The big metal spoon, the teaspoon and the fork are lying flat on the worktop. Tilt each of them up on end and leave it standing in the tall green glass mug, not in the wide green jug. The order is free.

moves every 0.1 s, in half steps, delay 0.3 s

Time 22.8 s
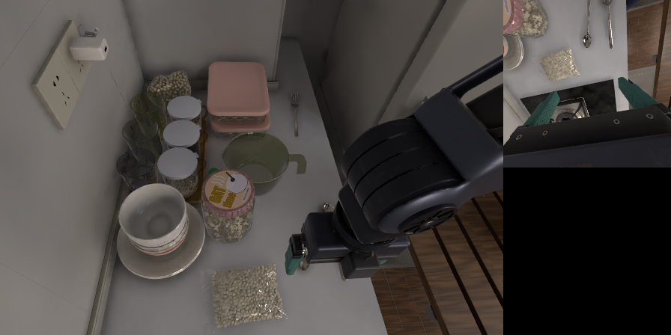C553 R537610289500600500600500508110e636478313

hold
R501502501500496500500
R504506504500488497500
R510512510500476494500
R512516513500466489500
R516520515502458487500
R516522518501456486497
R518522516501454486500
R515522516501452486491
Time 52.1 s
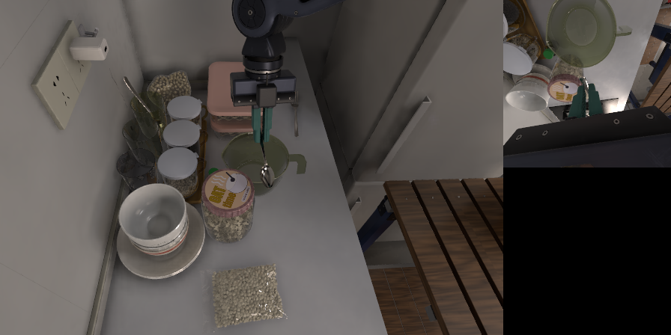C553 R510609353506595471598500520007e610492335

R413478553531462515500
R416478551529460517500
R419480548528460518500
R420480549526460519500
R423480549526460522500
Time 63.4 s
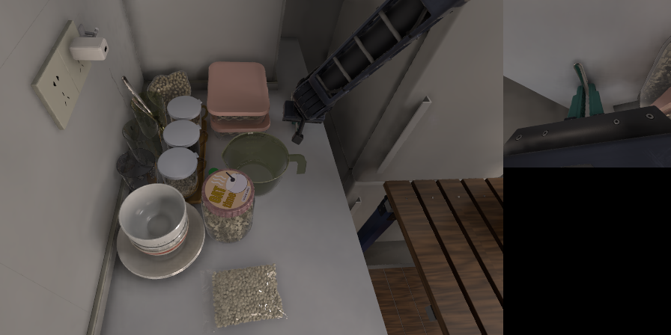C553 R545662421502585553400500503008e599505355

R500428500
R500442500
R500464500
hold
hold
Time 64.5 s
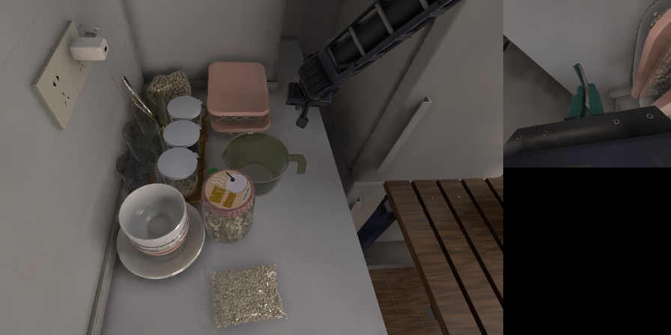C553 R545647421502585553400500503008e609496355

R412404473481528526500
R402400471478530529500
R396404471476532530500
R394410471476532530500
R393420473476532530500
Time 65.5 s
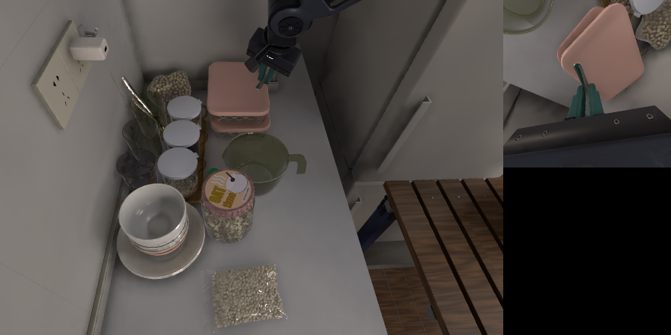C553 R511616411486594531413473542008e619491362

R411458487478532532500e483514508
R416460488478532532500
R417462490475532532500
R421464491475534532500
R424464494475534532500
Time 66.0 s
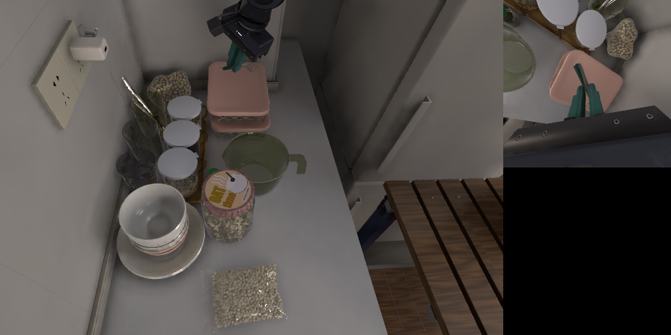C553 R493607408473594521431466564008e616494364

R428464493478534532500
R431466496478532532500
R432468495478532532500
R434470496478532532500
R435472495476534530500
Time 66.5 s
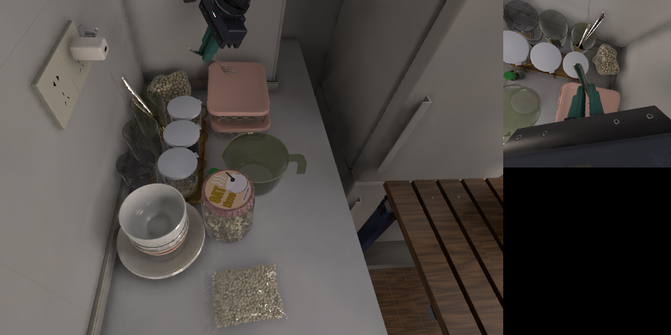C553 R477599406457589514457466583008e613497366

R438472495476534530500
R439476493476534530500
R439480491476532533500
R438484489476532533500
R435488492478534532500
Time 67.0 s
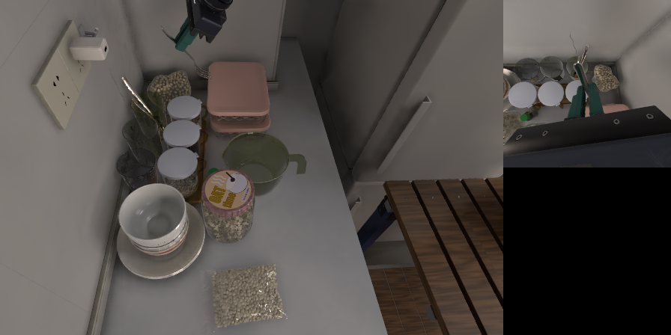C553 R464593405442580512484474595008e610499366

R432494492478532532500
R428502490479530528500
R429512495484524523500
R434514493490516515500
R445516494
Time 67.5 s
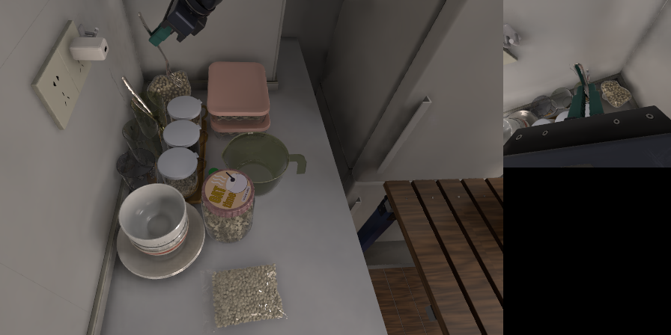C553 R451590403428568515511491599008e605503363

R463510496
hold
R494502500
hold
hold
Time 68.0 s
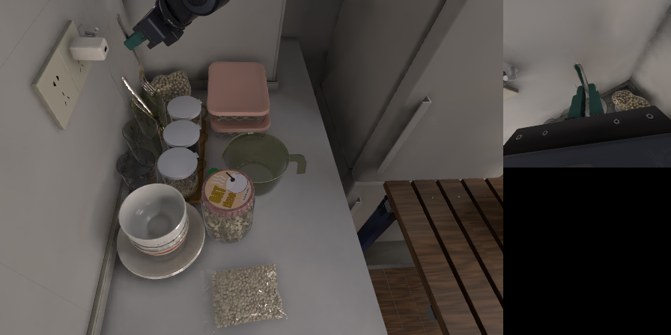C553 R438593402423562518523500597008e595511359

R500516500
R500536500
R500564500
R500584500
R500600500
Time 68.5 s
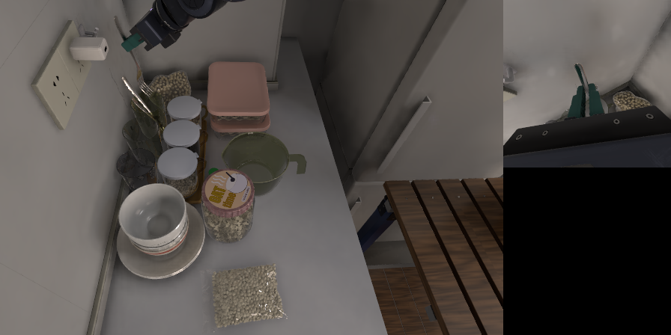C553 R437594402423561518523500597008e594511359

R500604500
R500606500
R500602500
R501590499
R501574499
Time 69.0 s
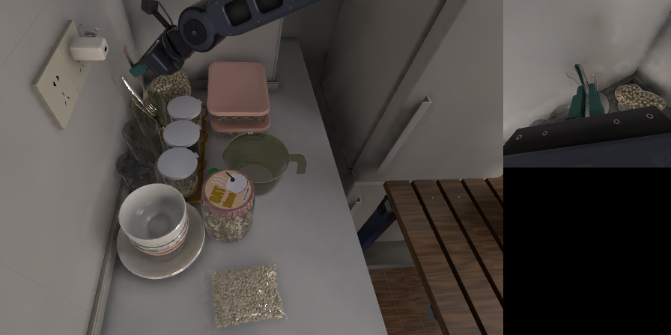C553 R437612402423561518523500597008e590517362

R499552499
R500532500
R500516500
hold
hold
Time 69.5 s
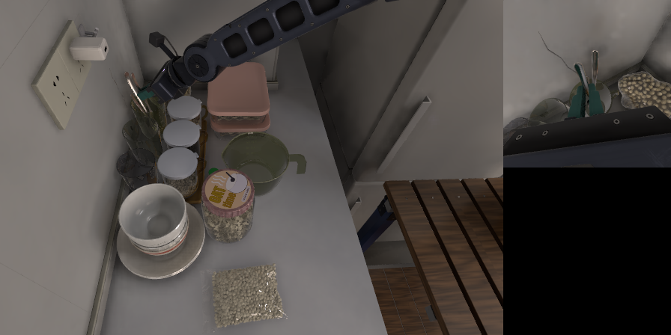C553 R437628402423561518523500597008e585524365

R500506500
hold
hold
R500500500500500500500
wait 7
R500500500500500500513
hold
hold
hold
R501496499
R509490497499500496500
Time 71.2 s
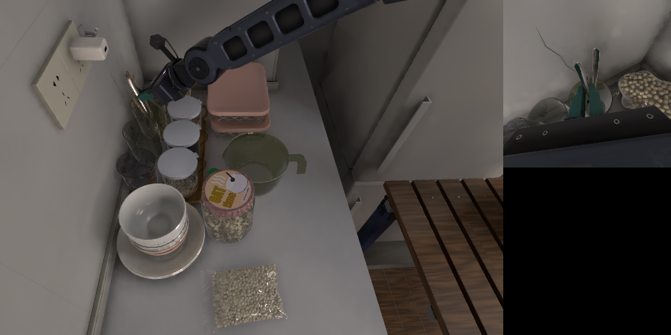C553 R437629402423561518523500597012e585525366

R519476496497500491500
R531456493496500487500
R544436489495500483515
R557422485495500477500
R566416485495500474540
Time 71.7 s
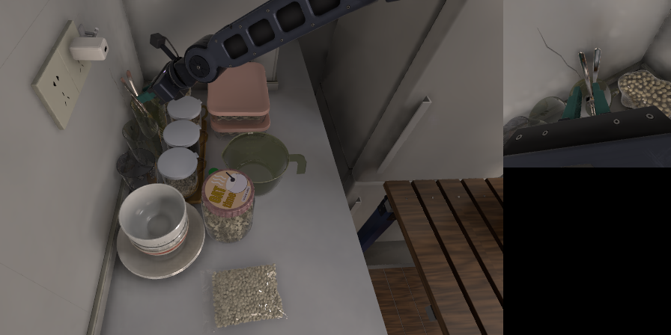C553 R438628402424562518523500597021e586524365

R573414484494500473540
R576418484493500471540
R574424483493500471540
R566432483495500474540
R553446486495500480540
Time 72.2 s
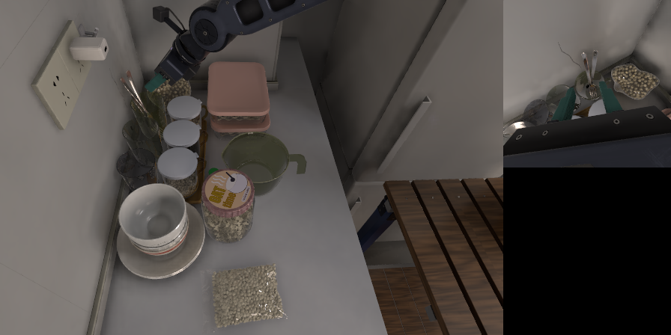C553 R450613399434573516523500597055e594511359

R540462490496500484500
R524480497
R511490498
hold
hold
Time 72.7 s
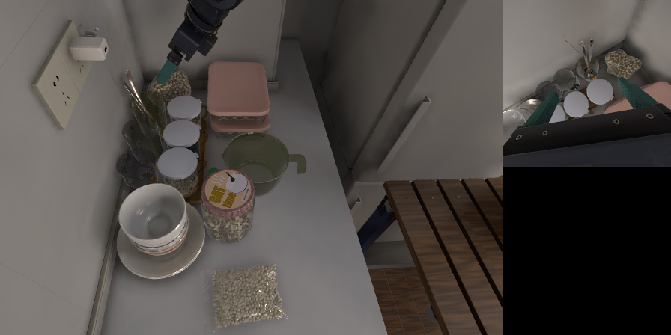C553 R462600396446583512523500597109e603501354

hold
hold
hold
hold
hold
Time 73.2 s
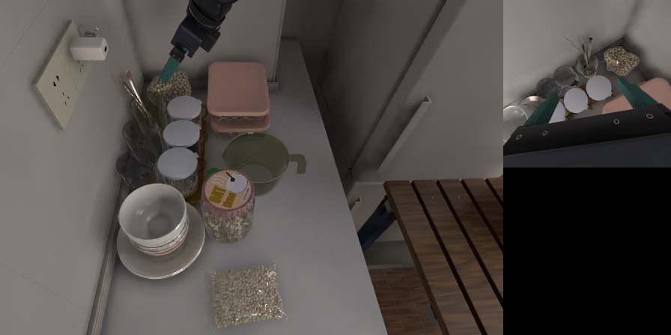C553 R464599396448585512523500597109e604500354

hold
hold
hold
hold
hold
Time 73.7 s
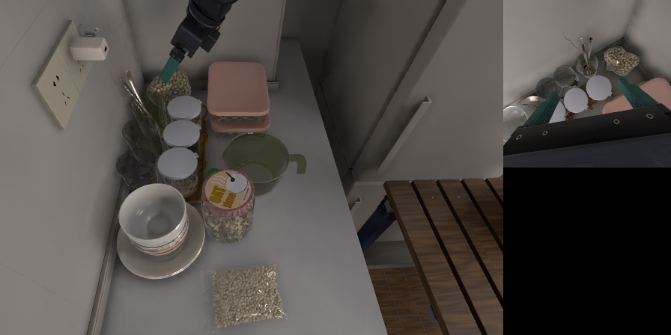C553 R464599396448585512523500597109e604500354

done
